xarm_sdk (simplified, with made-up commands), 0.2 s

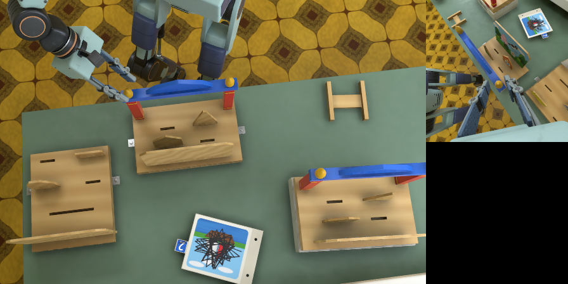R 375 39 248, -7 46 -88, 99 16 0, 41. Camera 634 395 1194, -23 -10 -97, -42 91 0
arm.set_servo_cartesian([375.5, 38.6, 247.7, 179.9, -27.8, 99.0])
arm.set_gripper_position(255)

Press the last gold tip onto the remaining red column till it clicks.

arm.set_servo_cartesian([378.7, 20.2, 285.6, 180.0, -27.8, 98.9])
arm.set_gripper_position(501)
